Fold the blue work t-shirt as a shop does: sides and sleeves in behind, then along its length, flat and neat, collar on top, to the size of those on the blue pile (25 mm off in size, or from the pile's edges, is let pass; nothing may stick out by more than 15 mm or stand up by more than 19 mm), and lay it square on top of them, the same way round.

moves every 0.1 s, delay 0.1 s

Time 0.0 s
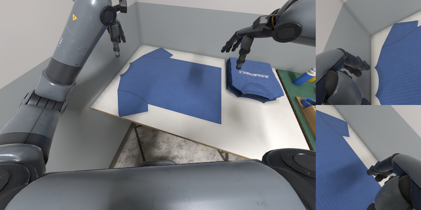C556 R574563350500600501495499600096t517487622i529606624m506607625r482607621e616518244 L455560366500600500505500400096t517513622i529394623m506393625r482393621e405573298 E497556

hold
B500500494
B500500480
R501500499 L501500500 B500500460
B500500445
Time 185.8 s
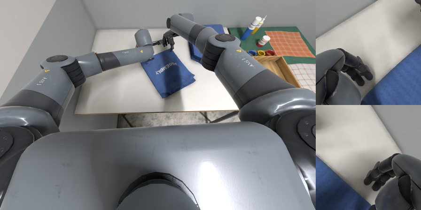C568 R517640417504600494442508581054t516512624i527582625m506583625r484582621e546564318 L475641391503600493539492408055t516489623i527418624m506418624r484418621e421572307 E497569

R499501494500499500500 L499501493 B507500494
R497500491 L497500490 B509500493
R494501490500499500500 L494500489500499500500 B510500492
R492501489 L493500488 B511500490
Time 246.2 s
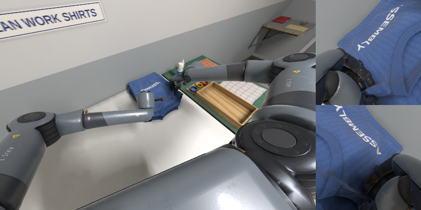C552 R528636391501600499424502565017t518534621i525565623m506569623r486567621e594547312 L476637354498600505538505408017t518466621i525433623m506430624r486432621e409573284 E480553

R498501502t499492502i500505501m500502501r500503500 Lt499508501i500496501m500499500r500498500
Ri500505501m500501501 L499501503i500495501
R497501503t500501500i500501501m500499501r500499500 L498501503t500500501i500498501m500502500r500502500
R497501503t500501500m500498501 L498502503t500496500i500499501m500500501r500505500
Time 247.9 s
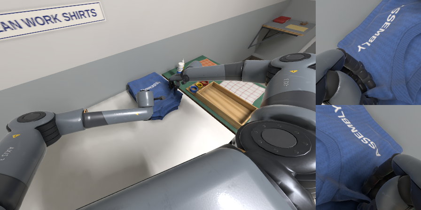C552 R526636392501600499424502565016t517531623i525563624m506565624r486560621e592548313 L476637356498600505538505408014t517467623i525439623m506435624r486440621e409573284 E480553

Rt500499500
hold
Li500498501r500501500
Lr500501500
R499501501t500499500m500499500r500503500 L499501502i500497501m500501500r500497500
R499501502t500502500i500499500r500501500 Lt500498500i500498501r500499500
R499501502t500508498i500496499m500498499r500499500 L499501502t500493498i500501500m500502499r500501500
R498501502t502519494i499491497m500495498 L499501503t501484495i500505498m500504498
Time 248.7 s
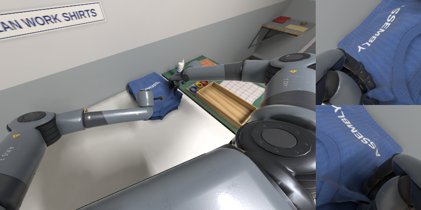C552 R526636392501600499424502565017t517530623i525562624m506564624r486561621e592548313 L475637356498600505538505408015t517469623i525439624m506436625r486439621e409573284 E480553

R498501502t503528489i499485495m500492497r500498500 Lt502476491i499510496m500507497
Rt503524490i499487495r500498500 L499501502t503479492i499510497m500507498r500501500
Rt502520491m500493498 Lt502484493
Rt502518492r500497500 Lr500501500
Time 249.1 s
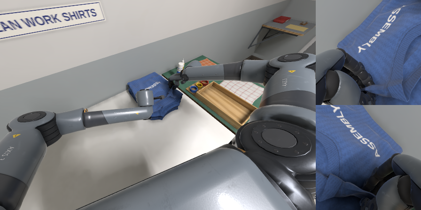C553 R525636393501600499424502565003t517541621i525559623m506561623r486559621e592548314 L475637357498600505538505408001t517457620i525442623m506439623r486441621e410573284 E480553

Rt503521490i499485494m500492497 Lt503481492i499512496m500507498r500502500
R499502501t503522490i499484494m500491497 Lt503481491i499513495
Rt503524488i499483493r500498499 Lt503478489i499515494m500508497r500502500
R499501500t504526487i499482493m500490496r500498499 Lt504475487i499517493m500509496r500502500
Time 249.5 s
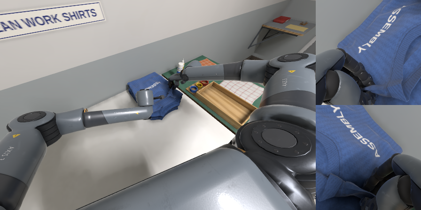C552 R525636393501600499424502565003t517541621i525559624m506561624r487557622e592548314 L475637357498600505538505408000t517457621i525442623m506440624r487443621e410573284 E480553

Rt504527487m500490496r500497499
Ri498482493 Lm500510496
Rt504527486i498481492m500489496 Lt504474486r500501500
Rt504528486 L499502500i499518493r500501500
Ri498480492r500497500
Rm500489495 Lm500510496r500501500
Ri498480491m500488495 Lt504473486
Rt504529485i498480491r500497499 Lr500501500
Li498518492
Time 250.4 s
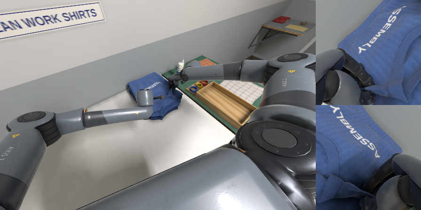C552 R525636393501600499424502565002t517540622i524558625m506559625r487554622e592548314 L475637357498600505538505408000t517457621i525442624m506441624r487446621e409573284 E480553

R500501500 Li498519492m500511496r500501500
R500500500t504530485 L500500500m500511495
R500498500 L500498500t504473485
R501496499 L501497499t504472485r500501500
R501495498i498479491m500488495 L502496499
R501496497 L503496499
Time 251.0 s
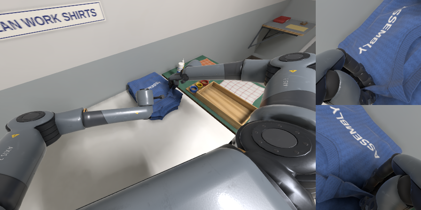C553 R525635392501600499424502565002t517541622i524558625m506559625r487554622e592547313 L475636357498600505538505408000t517456621i524442624m506442624r487447621e409573284 E480553

R501498497 L503497498
R501499496501501501500t504530484r500497499 L504498497500499500500i498520491
R501499495m500488494 L504499497
R502499493500501500500 L506499497500499500500
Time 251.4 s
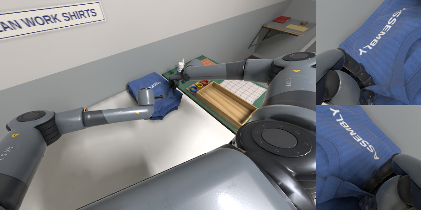C553 R526634391501600499425501566002t517541622i524558625m506559625r487554621e593547312 L476635356498600505538505408000t516456621i525442624m506442624r487447621e410572284 E480553

R502499493500501500500 L506499497
R502499493 L507499496500499500500e504498503
R501499492500501501500 L507499496
R501500492 L507499496500499500500
